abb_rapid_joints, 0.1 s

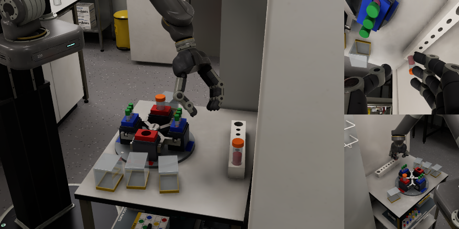R joints -19 38 6 106 -71 31 12, 675 171 1022, 47 -17 -86, 50 86 10, 42, tips 0 -33 176, 30 31 178, 0 32 178, -30 32 178. Torso joints 886. Base. Camera 1343 -735 1637, -57 65 -50, 76 65 -2
MoveAbsJ [-19.3,37.6,6.1,106.3,-71.2,31.2,12.4], vmax, fine, tool0;
g_MoveTo 42.3;
Set_thumb [0.0,-33.5,175.6];
Set_index [30.3,31.4,178.1];
Set_middle [0.0,32.1,178.3];
Set_ring [-30.3,31.6,177.9];
Set_torso [885.9];
Set_base [0.0,0.0,0.0];

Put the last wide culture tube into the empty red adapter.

MoveAbsJ [-9.2,41.1,13.1,100.5,-66.4,27.7,-8.5], vmax, fine, tool0;
g_MoveTo 42.5;
Set_thumb [0.0,-33.6,175.7];
Set_index [30.3,31.8,178.2];
Set_middle [0.0,32.6,178.2];
Set_ring [-30.3,31.9,177.9];
Set_base [-0.1,0.0,0.0];
